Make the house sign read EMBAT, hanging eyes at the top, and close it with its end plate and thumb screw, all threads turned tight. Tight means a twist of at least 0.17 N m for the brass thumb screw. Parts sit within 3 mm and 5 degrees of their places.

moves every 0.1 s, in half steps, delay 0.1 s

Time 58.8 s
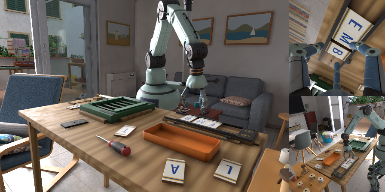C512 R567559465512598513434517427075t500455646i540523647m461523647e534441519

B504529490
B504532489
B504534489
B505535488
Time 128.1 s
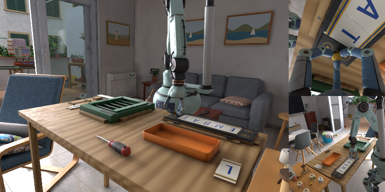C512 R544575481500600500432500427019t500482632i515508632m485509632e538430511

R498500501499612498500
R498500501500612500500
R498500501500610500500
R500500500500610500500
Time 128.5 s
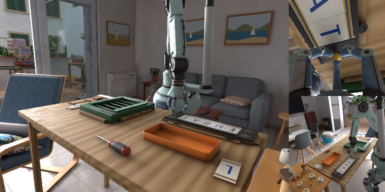C512 R544575481500600500400500502019t500482632i515508632m484509632e538430511

R500500500500610500500t500503499i495499498m504497498
R500500500500610500500t500499500i500499500m501500500
R500500500500586500500t500498500i502501500m498501500
R500500500500540500500t500496500i504502500m497502500
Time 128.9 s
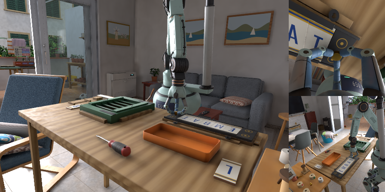C512 R544575481500600500435500576020t500481632i515508632m484509632e538431511

R500500500500510500500t500496500i503503500m496501500
Rm497501500
Ri502502500
R500500500500474500500m499501500
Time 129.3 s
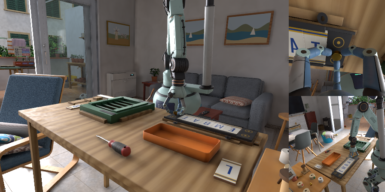C512 R544575481500600500450500586028t500477632i519510633m480511633e538430511

R500500500500430500500
R500500500500400500500i501501500
R500500500500392500500
R500500500500390500500
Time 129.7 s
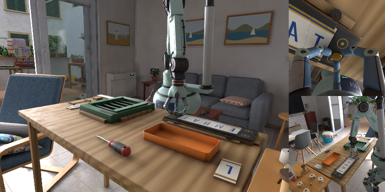C512 R544575481500600500417500556031t500476632i520511632m480512633e538430511

R500500500500392500500
R500500500500390500500
R500500500500390500500
R500500500500390500500
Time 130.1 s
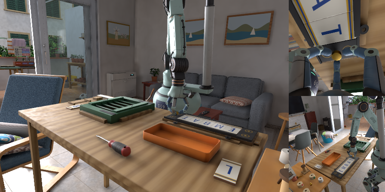C512 R544575481500600500403500476031t500476632i521512633m480512633e538430511

R500500500500390500500
R500500500500390500500
R500500500500390500500
R500500500500390500500
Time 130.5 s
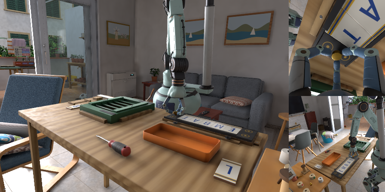C512 R544575481500600500453500412031t500476632i521512633m480512633e538430511

R500500500501390502500
R500500500501388502500
R500500500500388500500
R500500500500390500500
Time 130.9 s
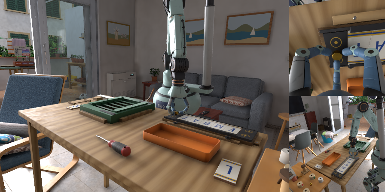C512 R544575482500600500534500406031t500476632i521512633m480512633e538431511

R500500500500392500500
R500500500500390500500
R500500500500390500500
R500500500500390500500
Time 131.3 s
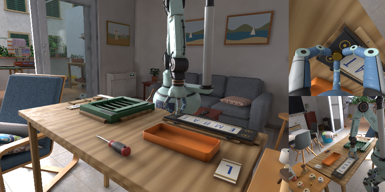C512 R544575481500600500593500462031t500476632i521512633m480512633e538431511

R500500500500388500500
R500500500498390501500
R500500500498392501500
R500500500500390500500
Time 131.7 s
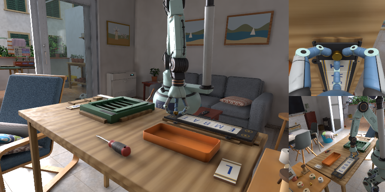C512 R544575481500600500590500544031t500476632i521512633m480512633e538430511

R500500500500390500500
R500500500500390500500t500505501i496498500m504497500
R500500500500390500500
R500500500500416500500i496498500m504498500
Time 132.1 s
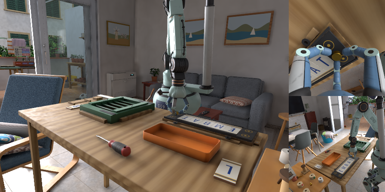C512 R544575482500600500528500596030t500477632i520512633m480511633e538431511

R500500500500460500500t500504500i496497500m505498500
Rt500499500i496497500m501500500
Rt500499499i500500499
R498500501500500500500t500502498i497498497m504498497
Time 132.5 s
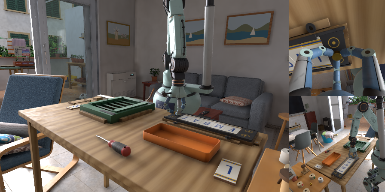C512 R544575482500600500490500599022t500480633i516509633m483509633e538431511

Rt500505496i494497495m508496495
R500500500t500504498i495497497m507497496
R500500500500526500500t500504498i495497497m507497496
R500500500500570500500
R500500500500600500500m506496496
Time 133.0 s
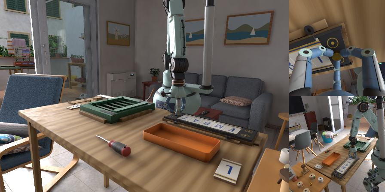C512 R544576482500600500514500599020t500482632i516508631m485510632e538431511

R500498500500608500500t500504498i494498497m506495496
R500498500500612500500i493498496m507495495
R500500500500610500500t500505497i492497496m508494495
R500500500500610500500i491497495m509494494
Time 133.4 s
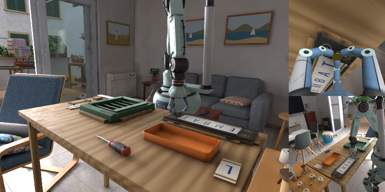C512 R544575482500600500577500564020t500482632i515508632m484509632e538431511

R499500498500610500500t500505497
R499500498500610500500
R499498498500612500500m508494494
R499500498500612500500
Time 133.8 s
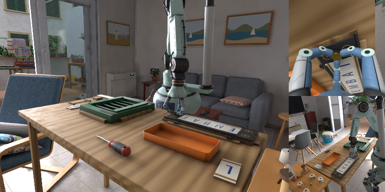C512 R544576482500600500597500476019t500482632i515508632m485509632e538431511

R500500500499610498500
R500500500499610498500
R497500499500612500500
R497500499500610500500
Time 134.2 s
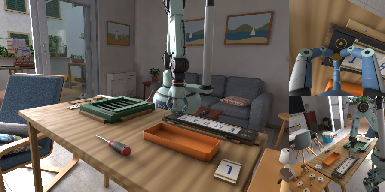C512 R544576482500600500556500417019t500482632i515508632m485509632e538431511

R498500501500612500500
R498500501499610498500
R498500501499610498500
R498498501502610499500
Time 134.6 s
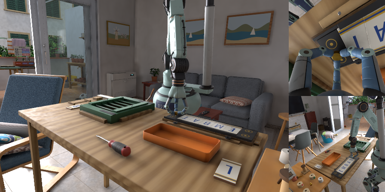C512 R544576482500600500466500406019t500482632i516508632m485509632e538431511

R498500501502612499500
R498500501500612500500
R498498501500610500500
R498500501500612500500
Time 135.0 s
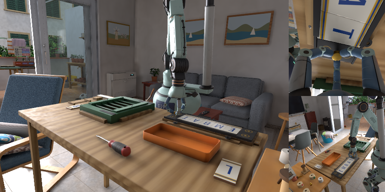C512 R544576481500600500412500453019t500482632i516508632m485509632e538431511

R498500501500610500500
R500498500500610500500
R500500500500610500500
R500500500500610500500t500503499i495499498m504497498
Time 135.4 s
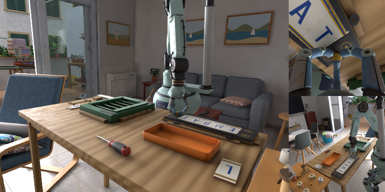C512 R544576481500600500406500535019t500482632i515508631m484509632e538431511

R500498500500612500500t500499500i500499500m501500500
R500498500500586500500t500498500i502501500m498501500
R500500500500542500500t500496500i504502500m497502500
Rt500496500m496501499
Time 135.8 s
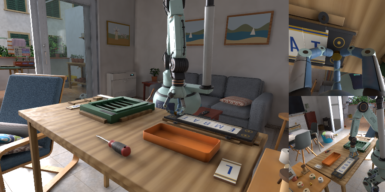C512 R544576481500600500451500587024t500480632i517509632m483510633e538431511

hold
Ri502502500m498501500
R500500500500474500500
R500500500500430500500
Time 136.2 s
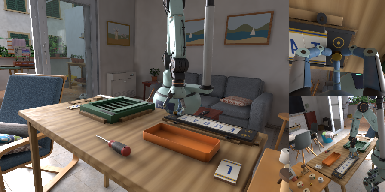C512 R544576481500600500449500586030t500477632i520511632m480511632e538431511

R500500500500400500500
R500500500500390500500
R500500500500390500500i500501500
R500500500500390500500
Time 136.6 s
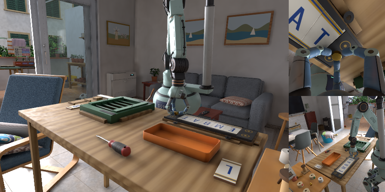C512 R544576481500600500404500530031t500477632i520511632m480512632e538431511

R500500500500390500500
R500500500500390500500
R500500500500390500500
R500500500500388500500
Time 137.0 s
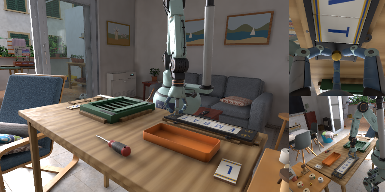C512 R544576481500600500414500448031t500476632i520512632m480512632e538431511

R500500500500390500500
R498500501500390500500
R498500501500390500500
R500500500500390500500
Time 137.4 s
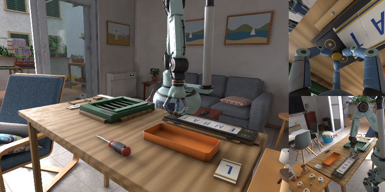C512 R544576482500600500481500402031t500476632i520512632m480512632e538431511

R502500499500390500500
R500500500500392500500
R500500500500390500500
R500500500500388500500
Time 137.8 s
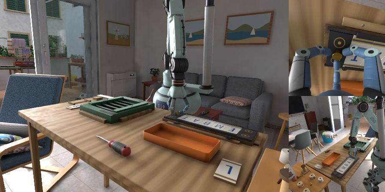C512 R544576482500600500560500420031t500476632i520512632m480512632e538431511

R500500500498388501500
R500500500498390501500
R500500500501390502500
R500500500501392502500
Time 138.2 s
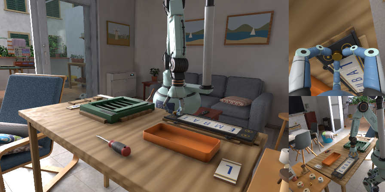C512 R544576482500600500600500492031t500476632i520512632m480512632e538431511

R500500500500392500500
R500500500500388500500
R500500500500390500500
R500500500500390500500
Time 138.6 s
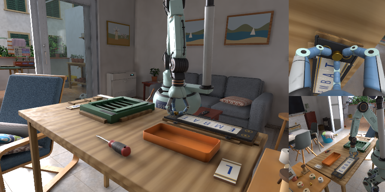C512 R544576481500600500573500569031t500476632i520512632m480512632e538431511

R500500500500390500500t500505500i497498500m504498500
R500500500500390500500
R500500500500416500500i497498500m504498500
R500500500498460501500t500503500i496498500m504498500
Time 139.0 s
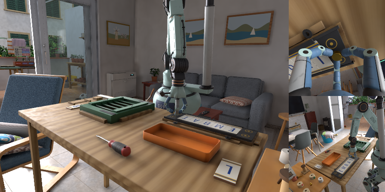C512 R544576481500600500501500600024t500481632i518511632m483510632e538431511

Rt500498500i497498501m500500501
R500500500500500500500i496498501m499500500
Rt500501499i499499499m503499498
R500500500t500504498i496498496m507497496
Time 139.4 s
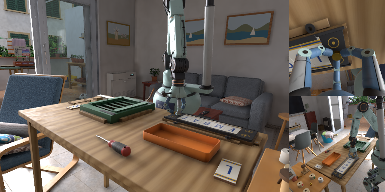C512 R544576481500600500491500600023t500479632i516509633m482510633e538431511

Rt500507497i493496494m510495494
R500500500500510500500
R500498500500554500500t500503498i495497497m506496496
R500498500500598500500
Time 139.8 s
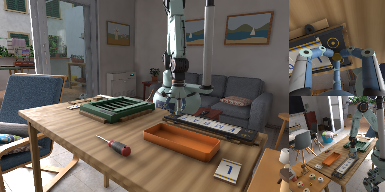C512 R544576482500600500500500600020t500482632i515508632m485509632e538431511

R500500500500614500500t500503498m506496496
R500500500500616500500t500504498i493497496m507495495
R500498500499618498500t500505498i492497496m508495495
R498498501499618498500t500505497i492497495
